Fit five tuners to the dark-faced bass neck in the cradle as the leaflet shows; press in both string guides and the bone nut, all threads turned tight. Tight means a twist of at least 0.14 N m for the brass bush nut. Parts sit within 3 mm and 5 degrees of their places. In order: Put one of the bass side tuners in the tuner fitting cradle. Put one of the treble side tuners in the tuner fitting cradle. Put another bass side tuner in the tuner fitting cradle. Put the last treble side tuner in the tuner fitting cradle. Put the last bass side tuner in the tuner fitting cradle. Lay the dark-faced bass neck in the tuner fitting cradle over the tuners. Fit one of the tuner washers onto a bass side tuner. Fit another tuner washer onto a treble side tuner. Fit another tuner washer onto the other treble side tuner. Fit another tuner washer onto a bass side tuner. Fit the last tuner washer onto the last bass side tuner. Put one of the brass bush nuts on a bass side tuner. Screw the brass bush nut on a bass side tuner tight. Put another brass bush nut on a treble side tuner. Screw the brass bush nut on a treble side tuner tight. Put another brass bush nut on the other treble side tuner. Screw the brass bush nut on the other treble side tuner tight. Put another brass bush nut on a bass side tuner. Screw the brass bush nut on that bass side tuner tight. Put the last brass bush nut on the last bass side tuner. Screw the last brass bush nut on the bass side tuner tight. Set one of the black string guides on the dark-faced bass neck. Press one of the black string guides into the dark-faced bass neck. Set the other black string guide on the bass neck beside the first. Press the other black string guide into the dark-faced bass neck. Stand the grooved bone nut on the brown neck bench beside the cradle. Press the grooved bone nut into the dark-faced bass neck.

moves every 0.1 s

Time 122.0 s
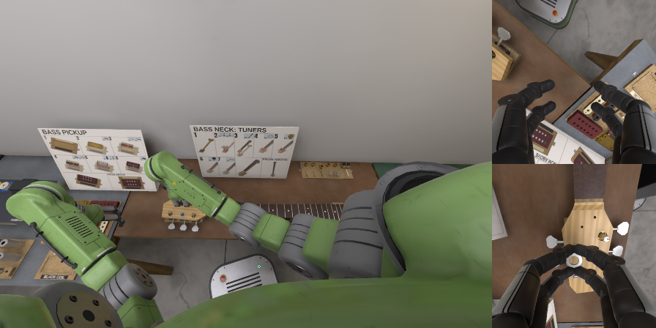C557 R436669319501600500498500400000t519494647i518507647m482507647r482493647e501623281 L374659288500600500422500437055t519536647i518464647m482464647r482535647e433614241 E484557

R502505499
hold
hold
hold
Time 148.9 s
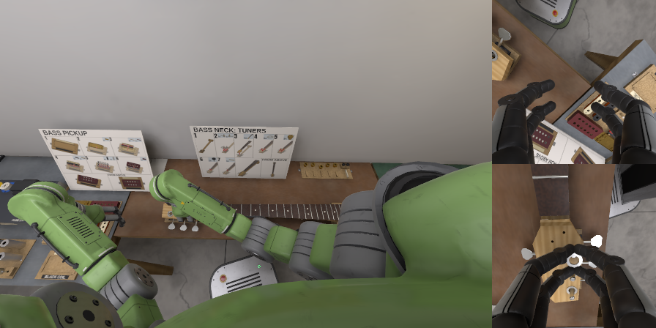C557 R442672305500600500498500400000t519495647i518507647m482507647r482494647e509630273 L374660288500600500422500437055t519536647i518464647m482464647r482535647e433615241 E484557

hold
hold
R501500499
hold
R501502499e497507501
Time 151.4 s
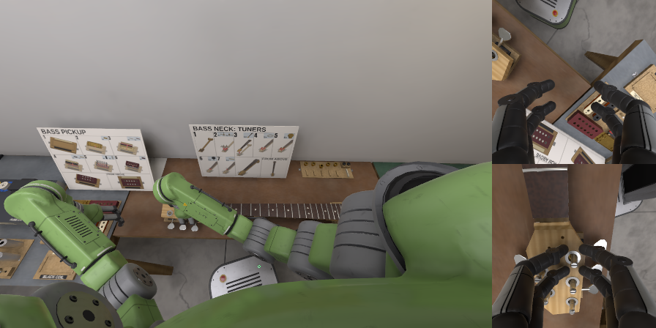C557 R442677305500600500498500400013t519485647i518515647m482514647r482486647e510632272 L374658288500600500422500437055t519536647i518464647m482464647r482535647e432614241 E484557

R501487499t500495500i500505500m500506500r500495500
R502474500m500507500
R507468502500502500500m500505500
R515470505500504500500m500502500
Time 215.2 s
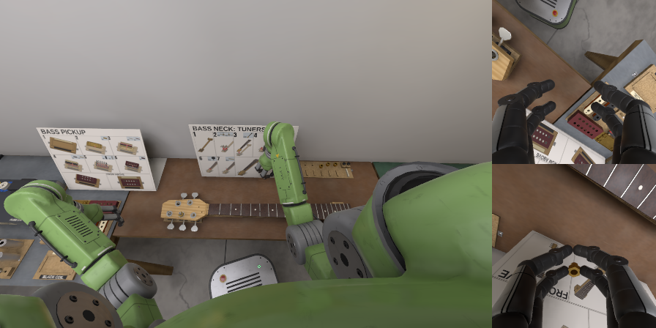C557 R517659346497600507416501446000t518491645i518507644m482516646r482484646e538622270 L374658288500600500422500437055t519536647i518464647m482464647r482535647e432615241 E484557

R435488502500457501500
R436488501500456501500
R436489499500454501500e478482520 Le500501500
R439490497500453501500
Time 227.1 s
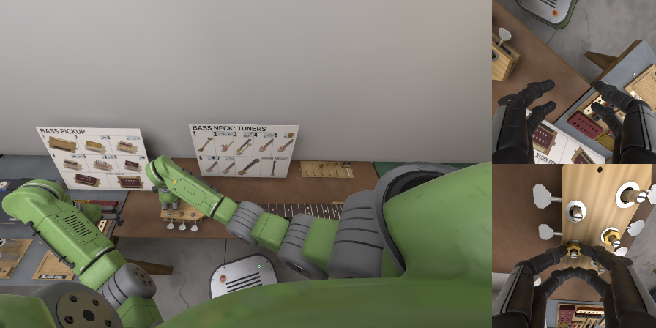C557 R420675318479598499502500400014t518485646i518515647m482506643r482494643e499621281 L374657288500600500422500437055t519536647i518464647m482464647r482535647e432613241 E484557

R501499507501560500500
R503499507501560500500
R504499506501560500500
R505499506500561500500
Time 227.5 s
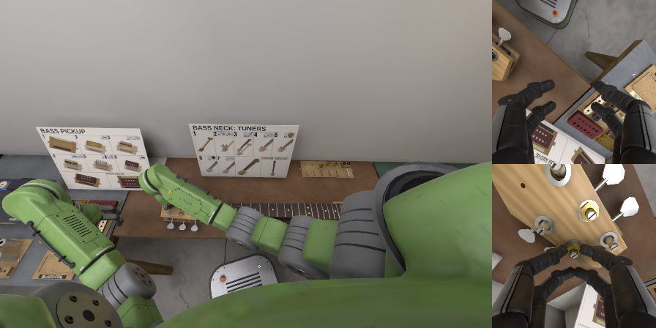C557 R421675321485598514432500427014t518485647i518515647m482506643r482494643e499623278 L374657288500600500422500437055t519536647i518464647m482464647r482535647e432613242 E484557

R507499505500560500500
R507499503501560500500
R508500501501560499500
R508500500500560499500
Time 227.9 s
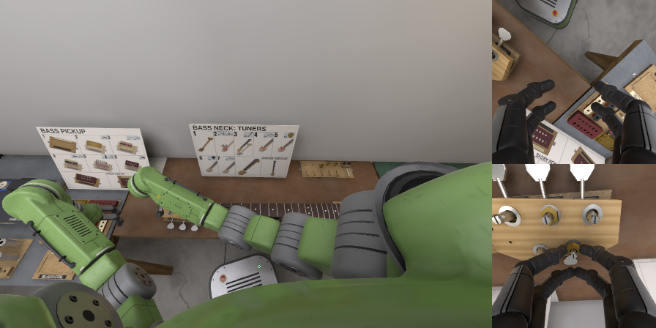C557 R424675322503598520401500517014t518485647i518515647m482506643r482494643e494620278 L374657289500600500422500437055t519536647i518464647m482464647r482535647e432613242 E484557

R508499499500556500500t500508497i500487495m500495498r500505498
R506495499500536500500t500503499i500496499m500498500r500502500
R503491500500511500500t500499500i500501500m500501500r500499500
R499488501500480500500i500501500m500501500r500499500
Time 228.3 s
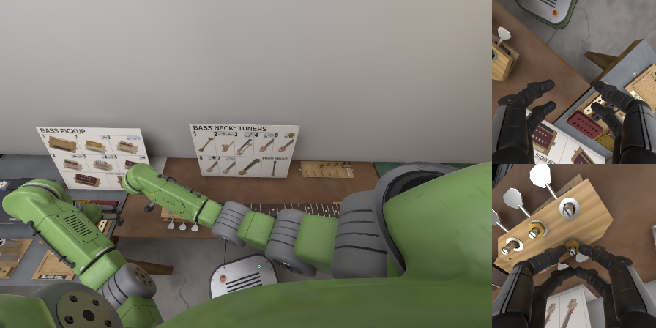C557 R426673322510598518415500552016t518483647i518514647m482508643r482493643e490617280 L374657288500600500422500437055t519536647i518464647m482464647r482535647e433613241 E484557

R497489501500457500500t500499500i500503500m500502500r500498500
R496494499500446499500t500497500i500505500m500506501r500493501
R495498499501445500500m500508502r500491502
R495500498500445500500m500508503r500491503
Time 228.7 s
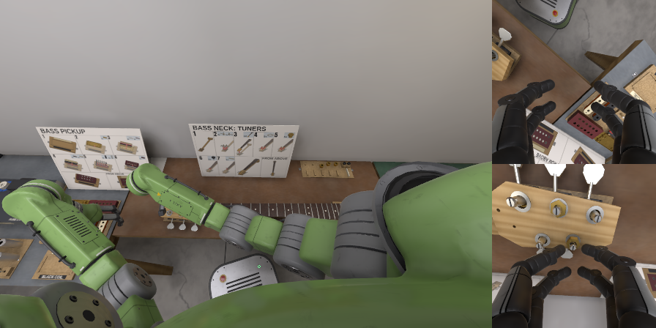C557 R423671322495598520403500477022t518480647i518519647m482514645r482486645e495620278 L374657288500600500422500437055t519536647i518464647m482464647r482535647e432613241 E484557

R496500498500445500500m500506502r500493502
R496499497500445500500m500504501
R497500495500445500500
R498499494500445500500m500502501
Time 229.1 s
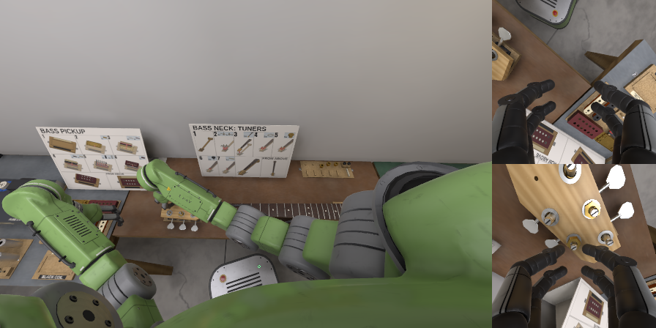C557 R420671321483598510449500414023t518480647i518520647m482519646r482481646e499622279 L374657288500600500422500437055t519536647i518464647m482464647r482535647e432613241 E484557

R499499493500445500500
R500499493500445501500m500501500r500499500
R501499493500444501500
R502499493500444500500
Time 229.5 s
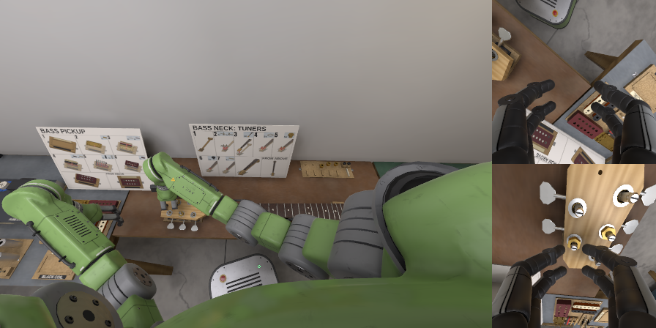C557 R420671317480598494528500404023t518480647i518520647m482520646r482480646e499620282 L374657288500600500422500437055t519536647i518464647m482464647r482535647e432613241 E484557

R504499493500445500500
R505499494500445500500
R506499495500444500500
R507499496500445500500
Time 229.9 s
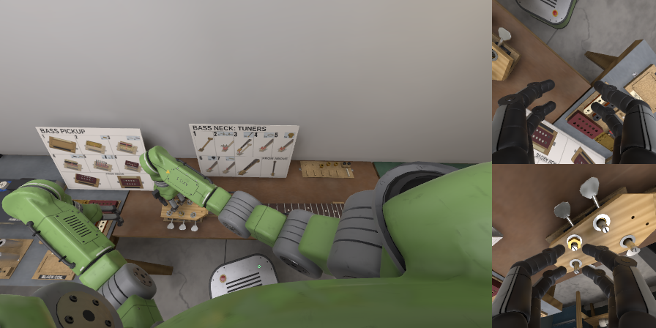C557 R422671315491598482589500455023t518480647i518520647m482520646r482480646e494614286 L374657288500600500422500437055t519536647i518464647m482464647r482535647e432613241 E484557

R508499497500445500500
R508499498500445500500
R508499499500444500500
R507499501500445500500
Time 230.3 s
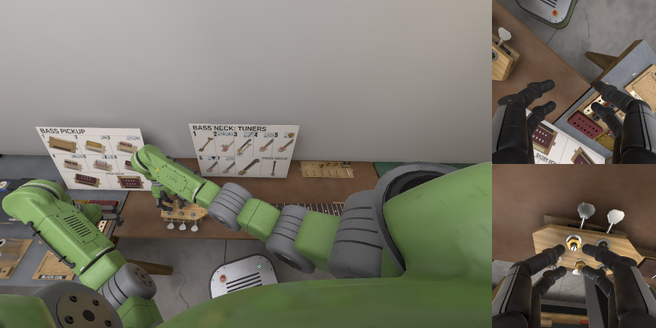C557 R425671314507598480594500533023t518480647i518520647m482520646r482480646e488606288 L374657288500600500422500437055t519536647i518464647m482464647r482535647e433613241 E484557

R507498503500445500500
R507498504500444500500
R506500504500444500500
R504502505500445500500
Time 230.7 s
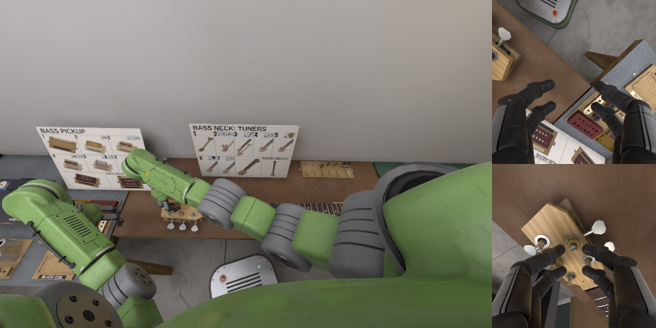C557 R428671317519598491540500592023t518480647i518520647m482520646r482480646e484599287 L374657288500600500422500437055t519536647i518464647m482464647r482535647e433613241 E484557

R503505505500449500500
R502507503500467501500
R502509501t500504500i500497500m500498500r500502500
R502506499t500506500i500495500m500496500r500504500
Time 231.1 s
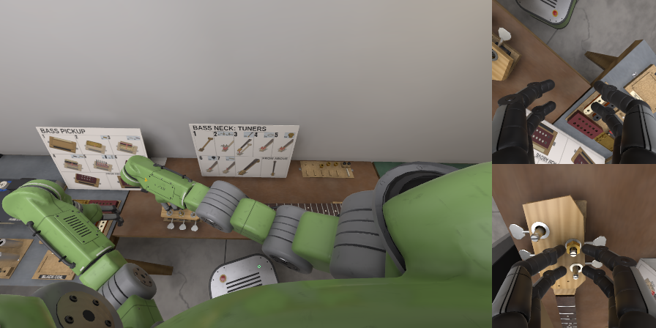C557 R428674318521598499502500600020t518482647i518518647m482519646r482481646e483598286 L374657288500600500422500437055t519536647i518464647m482464647r482535647e433613241 E484557

R502503499t500506500i500495500m500496500
R501500499501500500500t500501499i500495500m500496500r500504500
Rt500503499i500498499m500499500r500501500
R502500500500500500500t500507497i500492497m500494498r500506498
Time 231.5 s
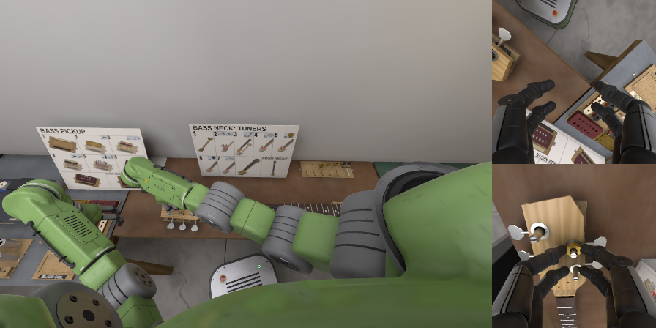C557 R428674318521598500502500600016t518484647i518516647m482515646r482485646e483599285 L374657288500600500422500437055t519536647i518464647m482464647r482535647e432613241 E484557

Rt500512496i500486494m500488495r500512495
R501500499500504500500t500514495i500483493m500486494r500514494
R501499497500525500500
R500499494500547500500i500483493
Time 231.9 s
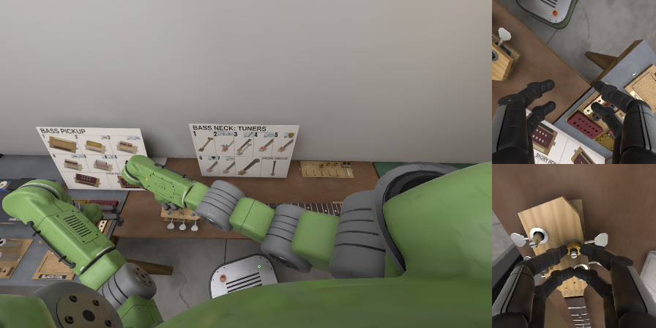C557 R428675318521598496517500599014t518485647i518515646m482506643r482494643e483599286 L374657288500600500422500437055t519536647i518464647m482464647r482535647e432613241 E484557

R498499494500558500500
R497500494500560500500
R496500495501560500500
R496499496501560500500
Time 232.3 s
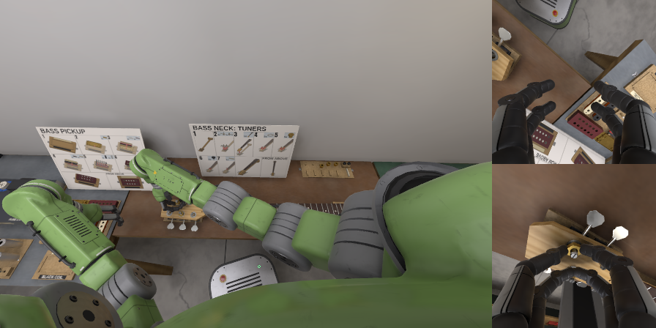C557 R426675315511598482586500551013t518486647i518515646m482506643r482494643e486604288 L374657288500600500422500437055t519536647i518464647m482464647r482535647e432613241 E484557

R495499498500560500500t501512495i500484493m500495498r500505498
R494500499500560501500e516516497
R494500501500560501500e517516493
R495499502500560500500
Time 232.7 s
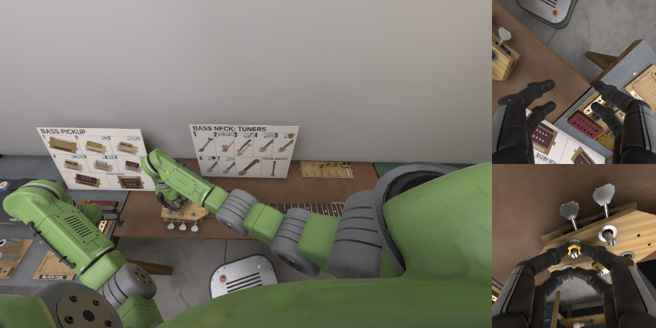C557 R422675315491598481590500457014t518486647i518516646m482506643r482494643e493612287 L374657288500600500422500437055t519536647i518464647m482464647r482535647e432613241 E484557

R496499503500560500500
R496499504500560500500
R498499505500560500500
R499499506500560500500
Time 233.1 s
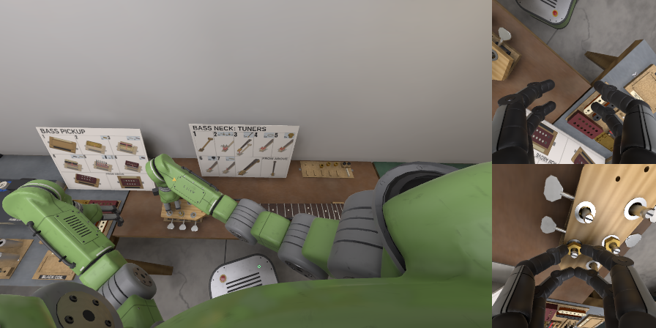C557 R420675317481598493535500406014t518486647i518516646m482506643r482494643e499619282 L374657288500600500422500437055t519536647i518464647m482464647r482535647e432613241 E484557

R500499506500560500500
R502499506500560500500
R503499506500560500500
R504499505500560500500
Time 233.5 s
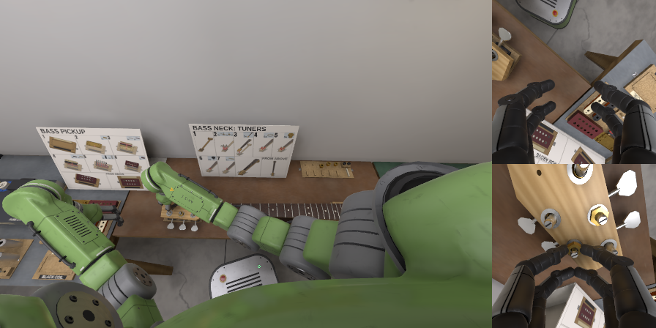C557 R420675321484598512441500419014t518486647i518516646m482506643r482494643e500622279 L374657288500600500422500437055t519536647i518464647m482464647r482535647e432613241 E484557

R506499504500560500500
R507499503500561500500
R507499501500561500500
R507499500500561500500
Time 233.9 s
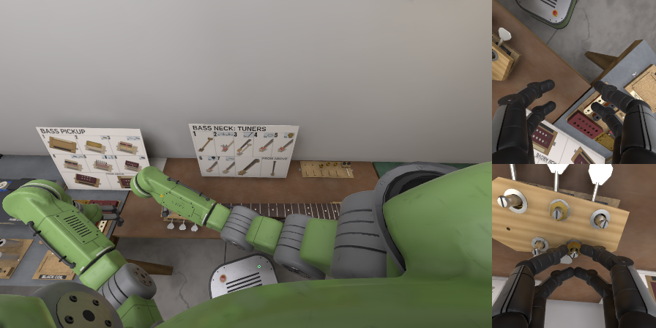C557 R424675323499598520400500495014t518486647i518515646m482506643r482494643e495621278 L374657288500600500422500437055t519536647i518464647m482464647r482535647e432613241 E484557

R507499499501560500500
R507499498501556500500t500509496i500487495m500496498r500504498
R504495498500536500500t500503499i500496499m500499500r500501500
R502491499500510501500t500499500i500501500m500501500r500499500
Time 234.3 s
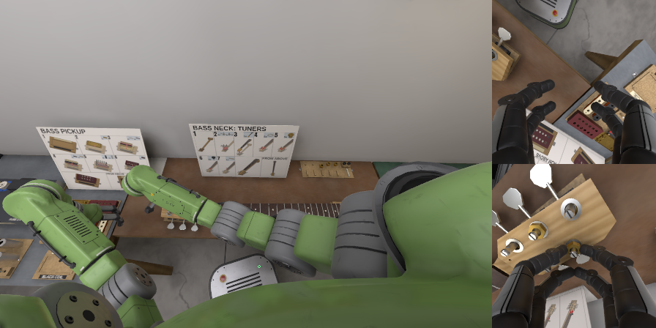C557 R426674322512598517417501556015t518484647i518515646m482507643r482493643e490617280 L374657288500600500422500437055t519536647i518464647m482464647r482535647e433613241 E484557

R499488501500480501500i500502500m500501500r500499500
R497489501499457500500t500500499i500503500m500502500r500498500
R496494500500447500500t500496500i500505500m500506501r500494501
R495497500500445500500t500496500i500503500m500509502r500492502
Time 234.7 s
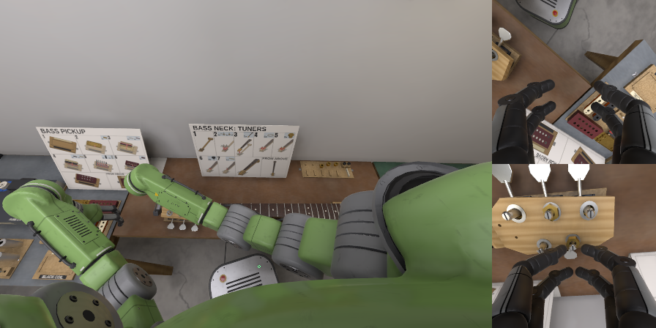C557 R424671323499598521400500498021t518482647i518519646m482510644r482489643e493619278 L374657288500600500422500437055t519536647i518464647m482464647r482535647e432613241 E484557

R495500498500444500500m500509503r500491503
R495500497500445500500m500507502
R496500496500445500500r500496502
R496499495500445500500r500497501
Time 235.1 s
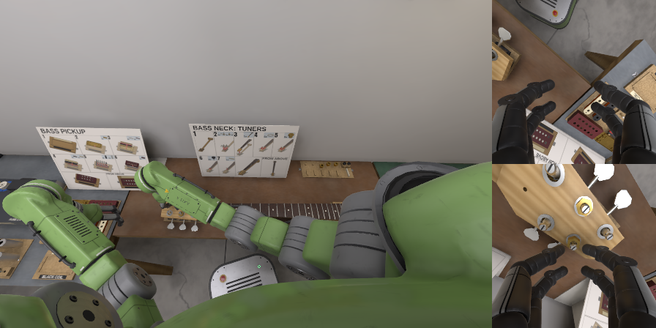C557 R421671321485598514433500426023t518480647i518520646m482518646r482482646e498621278 L374657288500600500422500437055t519536647i518464647m482464647r482535647e432613241 E484557

R498499494500445500500m500501501
R499499494500445501500m500501501
R500499493500445501500
R502500493500444500500
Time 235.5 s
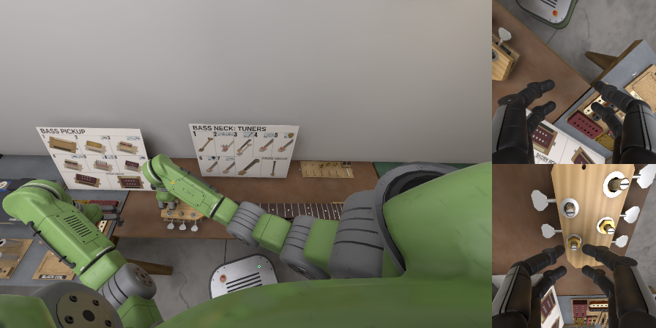C557 R420671318479598499508500400023t518480647i518520646m482520647r482480647e499620281 L374657288500600500422500437055t519536647i518464647m482464647r482535647e432613241 E484557

R503499493500444500500
R504498494500445500500
R505499494500445500500
R505499495500444500500
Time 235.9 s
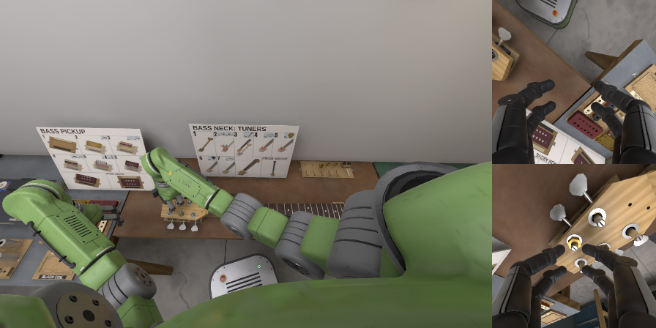C557 R421671315487598484578500437023t518480647i518520646m482520647r482480647e496615285 L374657288500600500422500437055t519536647i518464647m482464647r482535647e432613241 E484557

R507499496500444500500
R508499497500445500500
R508499498500445500500
R507498499500444500500
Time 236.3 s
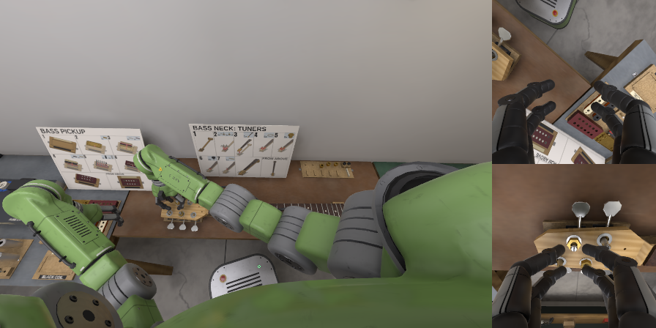C557 R424671314503598479599500514023t518480647i518520646m482520647r482480647e490607288 L374657288500600500422500437055t519536647i518464647m482464647r482535647e433613241 E484557

R507498501500445500500
R508499502500445500500
R507499503500445500500
R505499504500444501500
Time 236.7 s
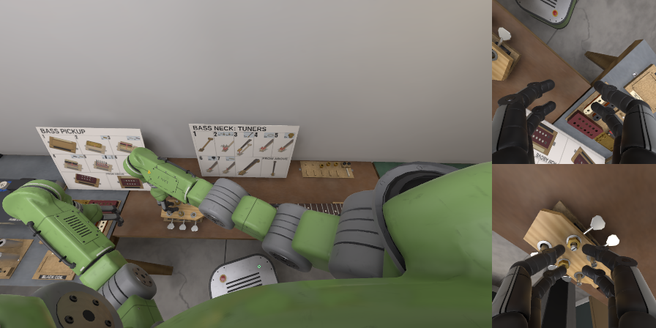C557 R427671316517598488558500581023t518480647i518520646m482520647r482480647e485600288 L374657288500600500422500437055t519536647i518464647m482464647r482535647e433613241 E484557

R504502505500444501500
R504505505500449500500
R503508503500468500500
R502509501500488500500t500503500i500498500m500497500r500503500
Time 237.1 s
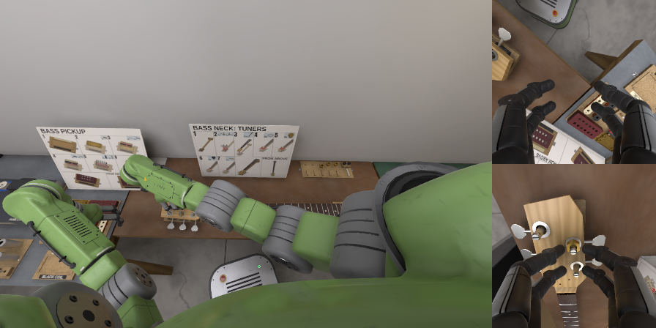C557 R428674318521598499503501600023t518480647i518519646m482520647r482480647e483597286 L374657288500600500422500437055t519536647i518464647m482464647r482535647e433613241 E484557

R501506500t500505500i500496500m500494500r500505500
R501503499t500505500i500496500r500505500
R501500499t500501500i500496500m500496500r500505500
Rt500503499i500499500m500497499r500502499
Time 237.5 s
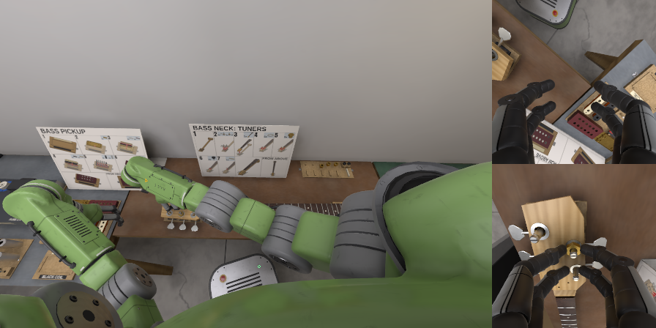C557 R428675318521598499502500600017t518483647i518516647m482514647r482486647e483598286 L374657288500600500422500437055t519536647i518464647m482464647r482535647e433613241 E484557

Rt500507497i500493497m500492497r500507497
Rt500511495i500487494m500487494r500512494
Rt500512495i500485493m500486493r500513494
R501499499501509500500t500507498i500493497m500498499r500502499
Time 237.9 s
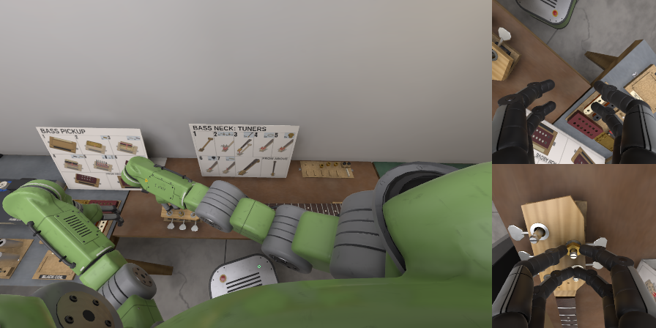C557 R428675318521598499504500600014t518485646i518515645m482505643r482493643e483598286 L374657288500600500422500437055t519536647i518464647m482464647r482535647e433613241 E484557

R501499496501531500500t500505499i500495499m500502501r500498501
R500499494500551500500t500506498m500501501r500499501
R498499494500559500500i500492497m500498499r500502499
R497499494500560500500t501508497i500490496m500496498r500504499
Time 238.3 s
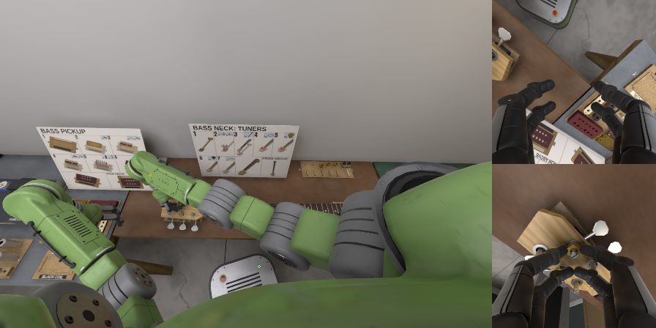C557 R427675316517598487561500579015t518485647i518516646m482507644r482492644e484601288 L374657288500600500422500437055t519536647i518464647m482464647r482535647e433613241 E484557

R496499495500560501500t501509497i500488496m500495498r500505498
R495499496500560501500t501510496i500486494m500494497r500506497
R495499498500560500500t500511496i500485494m500493497r500507497
R494499499500560500500
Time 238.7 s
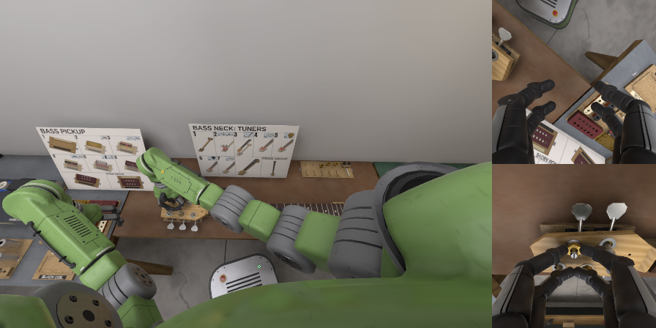C557 R423675314499598479600500492014t518485646i518515646m482506643r482494643e490609288 L374657288500600500422500437055t519536647i518464647m482464647r482535647e432613241 E484557

R494499501500560500500
R495499502500560500500
R496499503500560500500
R497499504500560500500
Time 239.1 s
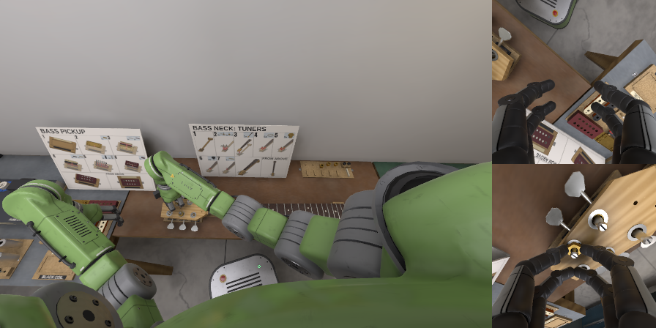C557 R420675316483598488558500418014t518486647i518516646m482506643r482494643e496617284 L374657288500600500422500437055t519536647i518464647m482464647r482535647e432613241 E484557

R498499505500560500500
R499499506500560500500
R500499506500560500500
R502499506500560500500
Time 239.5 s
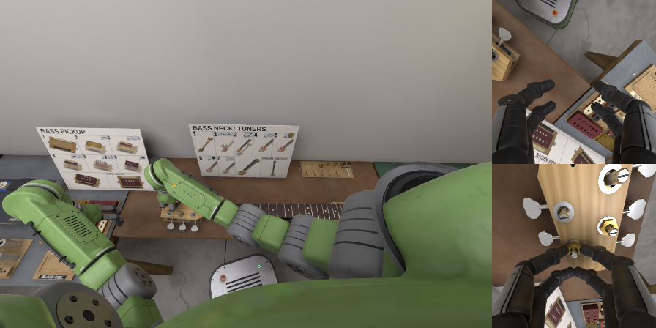C557 R420675319480598503485500401014t518486647i518516646m482506643r482494643e500622280 L374657288500600500422500437055t519536647i518464647m482464647r482535647e432613241 E484557

R503499506500560500500
R504499505500560500500
R506499504501560500500
R507499503500560500500
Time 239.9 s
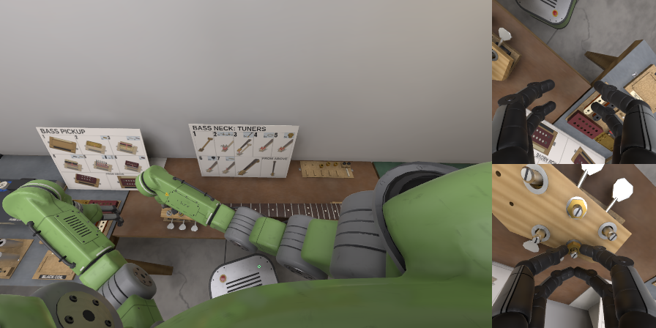C557 R422675322491598519409500458014t518485647i518515646m482506643r482494643e498623278 L374657288500600500422500437055t519536647i518464647m482464647r482535647e432613241 E484557

R507499502500561500500
R507499500500561500500
R507499499500560500500
R506498498500551500500t500506497i500491496m500496498r500504498
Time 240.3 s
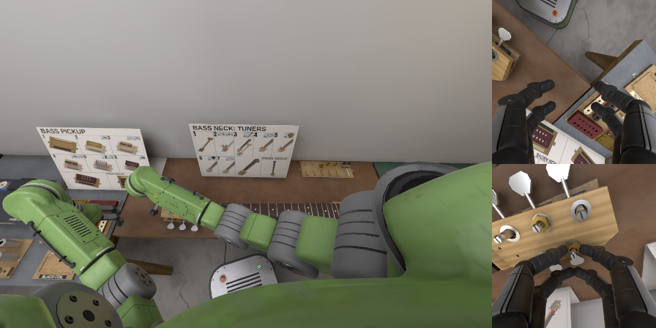C557 R425675322507598519406500533014t518485647i518515646m482506643r482494643e491619279 L374657288500600500422500437055t519536647i518464647m482464647r482535647e432613241 E484557

R504494499500529500500t500501500i500499500m500499500r500501500
R501490500500501500500t500499500i500501500m500501500r500499500
R498487501500471500500i500502500m500502500r500498500
R497491500500451500500t500499499i500504500m500502500r500498500
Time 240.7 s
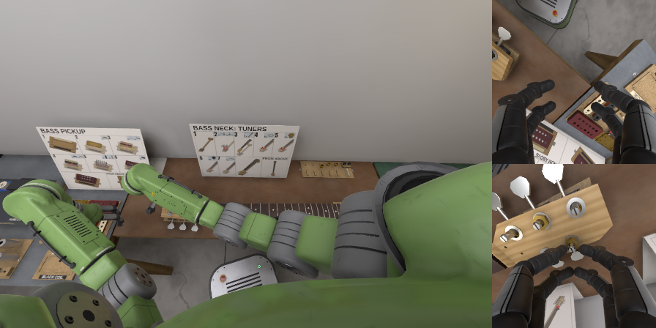C557 R425672322508598519408500539015t518484647i518515646m482507644r482492644e491618279 L374657288500600500422500437055t519536647i518464647m482464647r482535647e433613241 E484557

R496496499500443500500t500496500i500505500m500508501r500493501
R495498499500442500500i500503500m500509502r500491502e512505498
R495499498500443500500m500509502r500492502e511503499
R495500497500443500500m500506502r500494502e510502501
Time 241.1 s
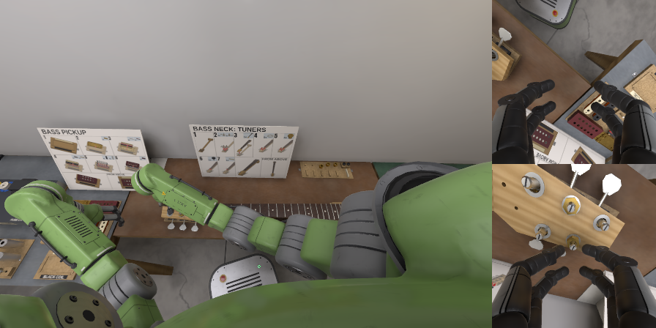C557 R422672322490598517414500449023t518480647i518519646m482516645r482484645e497622278 L374658288500600500422500437055t519536647i518464647m482464647r482535647e432614241 E484557

R496500496500442500500i500500501
R497499494500442500500m500502501
R499499493500442501500
R500499493500442501500
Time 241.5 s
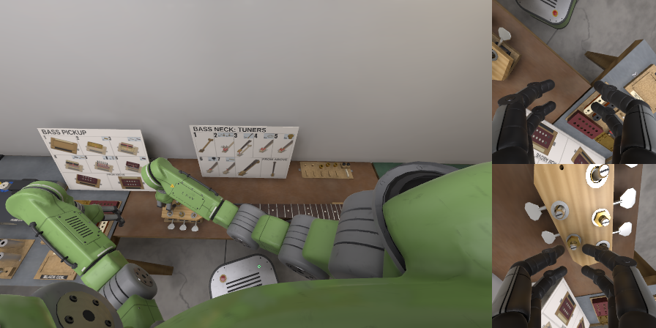C557 R420672320480598506472500404024t518480647i518520647m482519646r482481646e500622280 L374659288500600500422500437055t519536647i518464647m482464647r482535647e433614241 E484557

R501499493500443500500m500501500r500499500
R502500493500443500500
R504499493500442500500
R505499494500442500500
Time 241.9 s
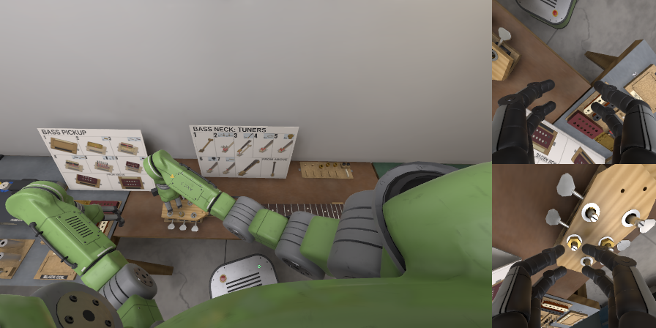C557 R421672316484598487562500421023t518480647i518519647m482520647r482480646e497618284 L374659288500600500422500437055t519536647i518464647m482464647r482535647e433614241 E484557

R506499495500442500500
R507499496500442501500
R508499497500442501500
R508500498500442500500
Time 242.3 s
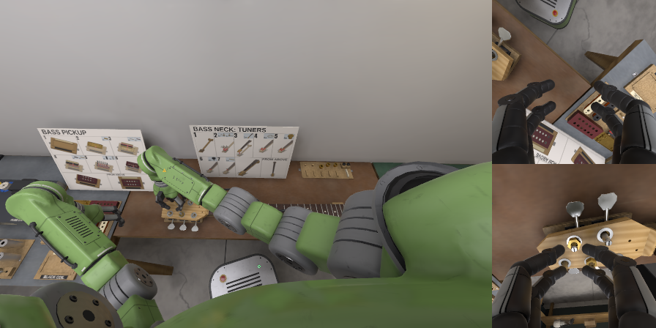C557 R423673315497598480599500484023t518480647i518519647m482520647r482480646e492611287 L374659288500600500422500437055t519536647i518464647m482464647r482535647e433614241 E484557

R507502500500442500500
R507505501500451500500
R505508500500473500500
R502508499t501505500i500495500m500496500r500504500
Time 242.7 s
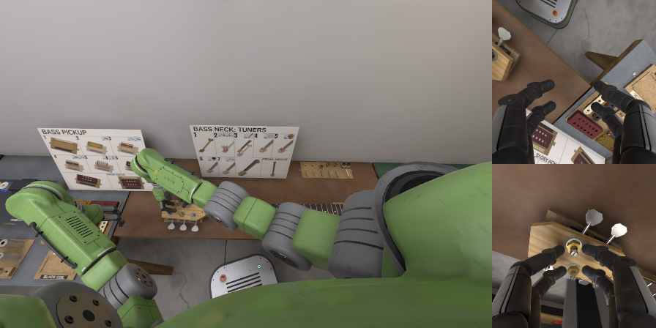C557 R426675315510598481588500548023t518480647i518519647m482520646r482480646e487605288 L374659288500600500422500437055t519536647i518464647m482464647r482535647e433614241 E484557

R502505499500499500500t501506500i500494500m500495500
Rt500506499r500504500
Rt500501499i500498499m500498500
Rt500505498i500493497m500495498r500505498
